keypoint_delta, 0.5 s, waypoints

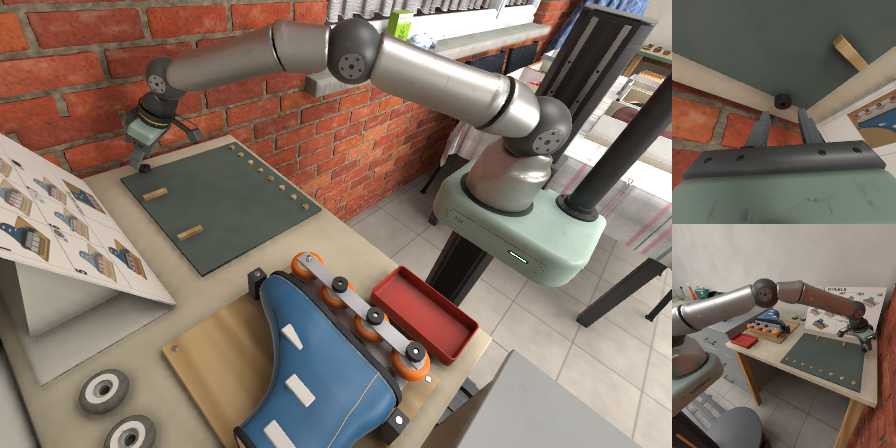R -392 477 659, -46 88 4, -9 0 -100, 39. Base. Camera 526, 10 69 72, 99 -14 0

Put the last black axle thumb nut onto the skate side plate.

R501524499499499501499500501 B500500500
